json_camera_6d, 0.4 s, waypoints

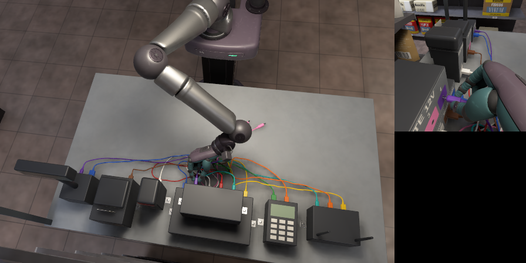R -3 164 1060, -13 87 49, -98 -19 9, 0, tips 15 36 125, 16 57 126, 7 45 62, -10 43 55, -22 42 50. Base. Camera 1950, -7 -40 -91
{"arm": {"position": [-0.003, 0.164, 1.060], "rotation": [-0.167, 0.464, -0.870, -0.978, -0.190, 0.086], "gripper": 0.000, "thumb": [0.015, 0.036, 0.125], "index": [0.016, 0.057, 0.126], "middle": [0.007, 0.045, 0.062], "ring": [-0.010, 0.043, 0.055], "little": [-0.022, 0.042, 0.050]}, "base": [0.000, 0.000, 0.000]}

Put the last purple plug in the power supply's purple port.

{"arm": {"position": [-0.003, 0.173, 1.056], "rotation": [-0.167, 0.463, -0.871, -0.978, -0.190, 0.087], "gripper": 0.000, "thumb": [0.018, 0.061, 0.115], "index": [0.021, 0.032, 0.115], "middle": [0.006, 0.045, 0.062], "ring": [-0.010, 0.044, 0.055], "little": [-0.021, 0.042, 0.051]}, "base": [0.000, 0.000, 0.000]}
